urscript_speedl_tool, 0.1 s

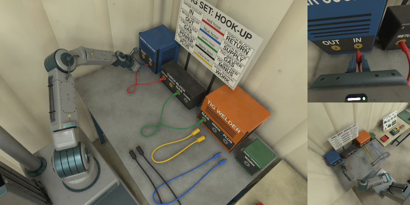R -18 932 950, 63 64 44, 58 0 -82, 15. Base. Camera 1852, 4 81 58, 100 -5 0

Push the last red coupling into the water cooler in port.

speedl(in_tool([0.022, 0.006, 0.015, 0.00, 0.16, -0.01]), a=5)
rq_move(254)
set_base([0.000, 0.000, 0.00])
